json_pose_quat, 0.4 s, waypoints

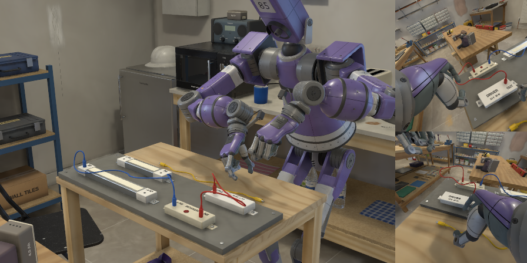R 485 123 70, -2 46 -89, 100 3 0, 39, tips 15 10 115, 15 84 116, 6 43 74, -10 40 66. L 579 271 186, 6 -22 -97, -100 4 -7, 12, tips 18 -28 107, 17 -66 108, 6 -43 74, -10 -40 66. Base. Camera 1595 1092 689, -65 -69 -31, -72 69 -1
{"right": {"position": [0.485, 0.123, 0.070], "rotation": [0.171, -0.675, -0.698, -0.166], "gripper": 0.039, "thumb": [0.015, 0.010, 0.115], "index": [0.015, 0.084, 0.116], "middle": [0.006, 0.043, 0.074], "ring": [-0.010, 0.040, 0.066]}, "left": {"position": [0.579, 0.271, 0.186], "rotation": [0.054, 0.684, -0.720, 0.100], "gripper": 0.012, "thumb": [0.018, -0.028, 0.107], "index": [0.017, -0.066, 0.108], "middle": [0.006, -0.043, 0.074], "ring": [-0.010, -0.040, 0.066]}, "base": [0.000, 0.000, 0.000]}

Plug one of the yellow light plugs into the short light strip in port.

{"right": {"position": [0.465, 0.177, 0.014], "rotation": [0.176, -0.668, -0.704, -0.166], "index": [0.015, 0.083, 0.116], "middle": [0.006, 0.044, 0.074], "ring": [-0.010, 0.040, 0.065]}, "left": {"thumb": [0.017, -0.028, 0.107], "middle": [0.006, -0.044, 0.074]}}
